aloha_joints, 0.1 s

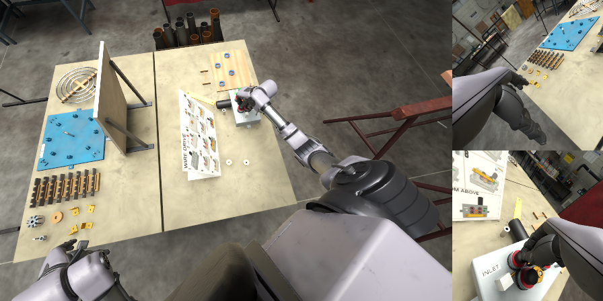R joints 9 29 89 32 -60 -6, 533 -446 109, 2 0 -100, 100 8 2, 0, tips 16 44 124, 21 53 125, 5 48 124, -12 42 58, -28 39 52. L joints -3 29 140 3 -109 49, 381 392 287, 0 0 -100, -78 -63 0, 96, tips 15 12 123, 26 -105 124, 5 -106 125, -16 -106 122, -40 -102 103. Torso joints 638. Base. Camera 200 -35 843, 24 -21 -95, -66 -75 0
[-0.057, 0.502, 2.441, 0.044, -1.903, 0.858, 1.00, 0.015, 0.012, 0.123, 0.026, -0.105, 0.124, 0.005, -0.106, 0.125, -0.016, -0.106, 0.122, -0.040, -0.102, 0.103, 0.150, 0.504, 1.560, 0.565, -1.050, -0.103, 0.00, 0.016, 0.044, 0.124, 0.021, 0.053, 0.125, 0.005, 0.048, 0.124, -0.012, 0.042, 0.058, -0.028, 0.039, 0.052, 0.638, 0.000, 0.000, 0.000]

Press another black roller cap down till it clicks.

[-0.063, 0.523, 2.448, 0.060, -1.905, 0.876, 1.00, 0.015, 0.012, 0.123, 0.026, -0.105, 0.124, 0.005, -0.106, 0.125, -0.016, -0.106, 0.122, -0.040, -0.102, 0.103, 0.141, 0.488, 1.534, 0.557, -1.031, -0.115, 0.00, 0.017, 0.056, 0.119, 0.020, 0.046, 0.122, 0.005, 0.043, 0.121, -0.012, 0.042, 0.057, -0.028, 0.040, 0.051, 0.637, 0.000, 0.000, 0.000]
